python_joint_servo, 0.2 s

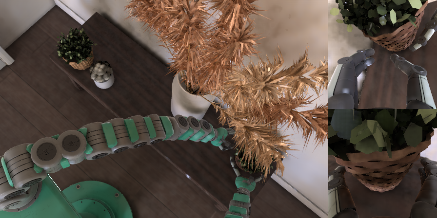R joints 14 36 7 12 115 21 -64, 859 -331 56, 84 44 -31, 46 -89 0, 126, tips 0 -89 136, 12 87 138, -12 88 138. L joints -15 33 -4 9 -81 -6 115, 866 -202 97, 53 -57 -62, -84 -26 -48, 35, tips 0 27 146, 12 -26 147, -12 -26 147. Camera 390 -175 1591, 21 21 -96, 75 -66 2
right.servo_j([0.250, 0.630, 0.129, 0.204, 2.008, 0.368, -1.112])
right.gripper.move(0.126)
right.move_thumb(0.000, -0.089, 0.136)
right.move_index(0.012, 0.087, 0.138)
right.move_middle(-0.012, 0.088, 0.138)
left.servo_j([-0.254, 0.583, -0.064, 0.150, -1.418, -0.110, 2.014])
left.gripper.move(0.035)
left.move_thumb(0.000, 0.027, 0.146)
left.move_index(0.012, -0.026, 0.147)
left.move_middle(-0.012, -0.026, 0.147)

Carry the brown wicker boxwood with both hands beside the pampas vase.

right.servo_j([0.245, 0.636, 0.117, 0.192, 2.027, 0.358, -1.088])
right.move_thumb(0.000, -0.090, 0.136)
right.move_index(0.012, 0.089, 0.137)
right.move_middle(-0.012, 0.089, 0.137)
left.servo_j([-0.290, 0.593, -0.040, 0.135, -1.503, -0.113, 2.103])
left.gripper.move(0.036)
